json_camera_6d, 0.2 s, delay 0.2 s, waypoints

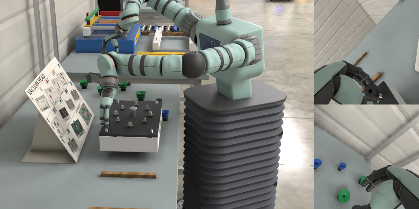R -212 -230 2031, 0 93 37, -88 -17 44, 37, tips 13 15 104, 20 64 105, 5 64 105. L -174 59 1510, 0 93 36, -2 -36 93, 22, tips 12 -22 104, 20 -57 105, 6 -58 105. Base. Camera 750, 0 -93 -37
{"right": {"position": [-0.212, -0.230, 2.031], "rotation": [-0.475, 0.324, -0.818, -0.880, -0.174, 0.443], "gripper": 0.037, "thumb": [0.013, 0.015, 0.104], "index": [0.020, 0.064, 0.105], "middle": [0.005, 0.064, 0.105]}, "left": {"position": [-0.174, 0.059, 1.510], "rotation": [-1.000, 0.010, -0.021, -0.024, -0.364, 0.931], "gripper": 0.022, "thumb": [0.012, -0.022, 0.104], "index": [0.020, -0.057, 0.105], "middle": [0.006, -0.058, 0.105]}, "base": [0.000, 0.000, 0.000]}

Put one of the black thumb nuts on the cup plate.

{"right": {"position": [-0.212, -0.230, 2.031], "rotation": [-0.476, 0.327, -0.817, -0.880, -0.172, 0.444], "gripper": 0.038, "thumb": [0.013, 0.014, 0.104], "index": [0.020, 0.064, 0.105], "middle": [0.005, 0.064, 0.105]}, "left": {"position": [-0.174, 0.070, 1.515], "rotation": [-1.000, 0.009, -0.021, -0.023, -0.365, 0.931], "gripper": 0.008, "thumb": [0.014, -0.033, 0.102], "index": [0.020, -0.053, 0.104], "middle": [0.006, -0.052, 0.103]}, "base": [0.001, 0.001, 0.000]}
